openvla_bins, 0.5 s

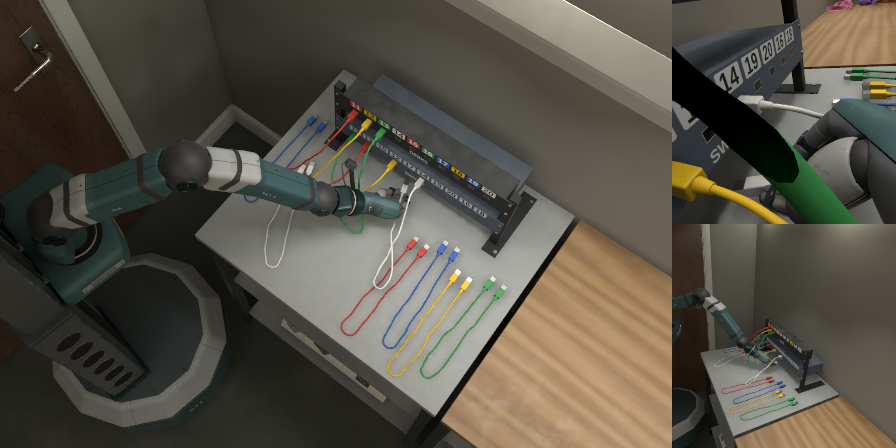R 158 -72 1809, 47 -32 82, 80 56 -23, 0, tips 16 37 123, 16 59 125, 7 45 63. Base. Camera 2480, -1 -38 -92

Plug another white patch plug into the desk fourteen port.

106 102 53 153 135 141 0 128 133 127 128 123 127 128 128 128 128 128 128
